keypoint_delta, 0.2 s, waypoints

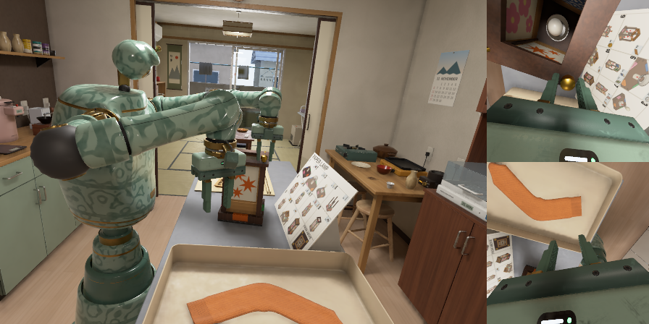R -39 285 573, 0 100 0, -85 0 -53, 40. L 100 286 987, -1 100 0, 100 1 4, 33. Base. Camera 1405, 2 30 95, 100 -7 0

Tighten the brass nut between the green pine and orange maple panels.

R500500500 L500500501491499525507499472 B500500500
